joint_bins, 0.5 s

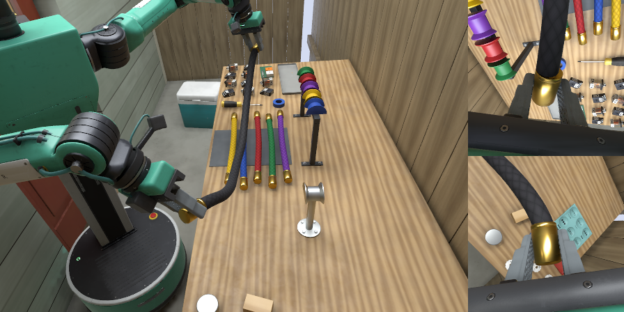R joints 95 3 -81 53 92 -65 112, 783 126 395, 31 49 -82, 80 33 50, 29. L joints 72 119 -61 118 83 -95 -63, 280 692 387, 4 35 -93, -88 -43 -20, 29. Torso joints 708. Camera 1138 -1 828, -64 41 -65, 60 80 -8

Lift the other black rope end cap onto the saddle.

134 130 113 138 85 169 152 0 117 71 158 78 89 116 118 44 128
